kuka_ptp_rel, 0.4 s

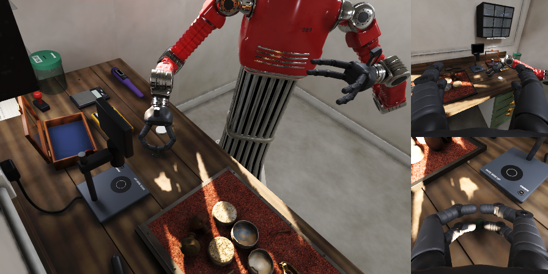R joints -4 33 13 116 -143 66 -90, 516 -421 18, 74 6 -67, 8 -100 0, 2, tips 18 -11 128, 18 7 127, -18 15 130, -18 -15 130. L joints 27 40 -18 135 -95 47 -107, 423 49 314, 34 -94 -7, -94 -34 -2, 126, tips 18 74 147, 18 -74 147, -18 -74 147, -18 74 147. Torso joints 497. Camera 1103 -319 706, -71 6 -71, -5 99 13

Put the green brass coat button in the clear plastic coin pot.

R: PTP_REL {A1 -0.31, A2 -0.11, A3 -0.05, A4 -0.45, A5 0.00, A6 -0.69, A7 -0.32}
R: GRIP(5.6)
R: SET_thumb({thumb_x 0.0, thumb_y -2.9, thumb_z 1.7})
R: SET_index({index_x 0.0, index_y 4.4, index_z 2.2})
R: SET_middle({middle_x 0.0, middle_y 4.0, middle_z 2.1})
R: SET_ring({ring_x 0.0, ring_y -4.5, ring_z 1.8})
L: PTP_REL {A1 0.02, A2 -0.02, A3 -0.03, A4 0.02, A5 -0.05, A6 0.01, A7 0.05}
